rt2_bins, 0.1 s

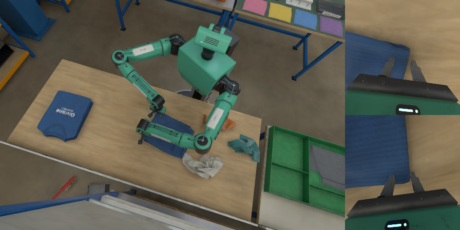R 441 -31 867, 0 0 -100, 37 -93 0, 41. L 621 34 868, 1 0 -100, 38 -93 1, 44. Base. Camera 786 351 2123, -31 -22 -93, -72 69 8

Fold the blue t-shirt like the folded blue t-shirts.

0 127 128 120 128 128 128 160 128 128 120 128 128 128 154 128 128 128
